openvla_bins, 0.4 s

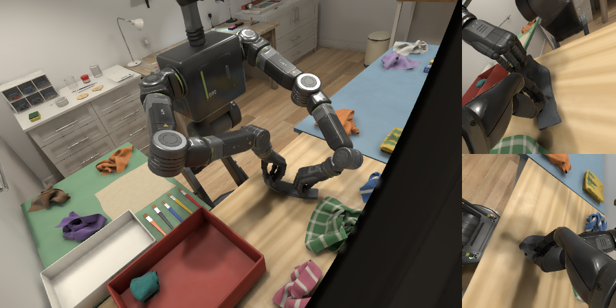R 144 85 1016, -10 85 52, 87 -18 46, 1, tips 17 41 123, 21 58 126, 4 56 125, -13 51 122, -27 52 109. L 280 129 1011, 3 73 68, 96 17 -22, 0, tips 16 -44 122, 21 -58 125, 4 -55 124, -13 -52 121, -28 -54 109. Base. Camera 1619, -17 -75 -64

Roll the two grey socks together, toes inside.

128 128 128 128 128 128 0 128 128 128 128 128 128 128 128 128 128 128 128 128 128 128 130 129 129 126 130 126 0 127 135 131 128 124 129 128 125 129 128 125 128 128 125 128 128 128 128
